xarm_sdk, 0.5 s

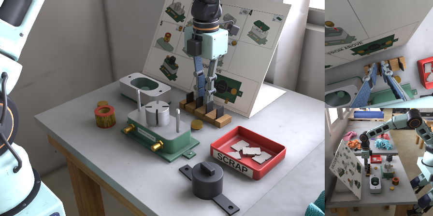R 585 9 47, -1 0 -100, -4 -100 0, 16. Camera -55 -538 513, 57 64 -51, 73 -68 -5
arm.set_servo_cartesian([585.2, 9.4, 46.9, 180.0, 0.4, -2.1])
arm.set_gripper_position(98)

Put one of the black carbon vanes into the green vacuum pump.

arm.set_servo_cartesian([585.2, 9.4, 41.9, 180.0, 0.4, -2.2])
arm.set_gripper_position(0)
